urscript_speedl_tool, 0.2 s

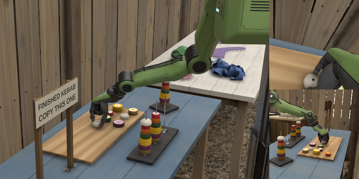R -125 762 1665, -14 98 -15, -73 0 68, 18, tips 15 23 124, 15 70 125, 7 43 70, -10 40 63. Base. Camera 802, 1 35 94, 100 -3 0

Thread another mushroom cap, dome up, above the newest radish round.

speedl(in_tool([0.005, -0.067, -0.129, -0.01, 0.00, 0.04]), a=5)
rq_move(246)
set_thumb([0.000, 0.000, 0.000])
set_index([0.000, 0.000, 0.000])
set_middle([0.000, 0.000, -0.006])
set_ring([0.000, 0.000, -0.007])
set_base([0.000, 0.000, 0.00])
